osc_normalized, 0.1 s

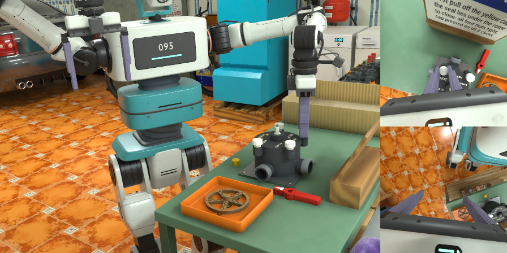R 290 -234 308, 0 0 -100, 0 100 0, 128. L 477 268 115, 0 0 -100, 82 -57 0, 25. Camera 1325 -416 528, -87 35 -34, 40 91 -7

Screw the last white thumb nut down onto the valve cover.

[0.000, 0.000, 0.000, 0.000, 0.000, 0.000, -1.00, 0.000, 0.000, 0.000, -0.001, -0.003, -0.323, 1.00]
